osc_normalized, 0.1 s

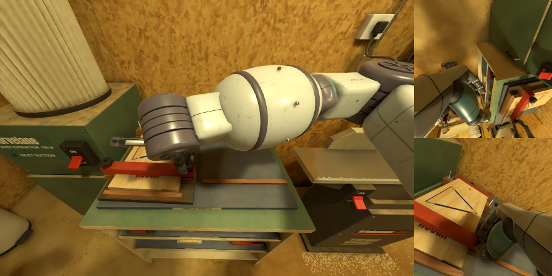R 549 70 909, 0 1 -100, 100 -8 0, 26, tips 20 32 153, 29 76 155, 5 80 154. L 296 474 912, 51 -86 0, 0 0 100, 45, tips 21 -25 153, 30 -90 154, 6 -90 155. Base. Head 0 40. Camera 258 0 1258, 77 0 -64, 0 -100 0

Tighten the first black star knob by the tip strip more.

[0.000, 0.000, 0.000, 0.000, 0.000, 0.000, 0.82, 0.000, 0.000, 0.000, 0.000, 0.000, 0.000, 0.000, 0.000, 0.000, 0.000, 0.000, 0.000, 0.000, 0.000, 0.000, 0.24, 0.000, 0.000, 0.000, 0.000, 0.000, 0.000, 0.000, 0.000, 0.000, 0.000, 0.000, 0.000, 0.000, 0.000]
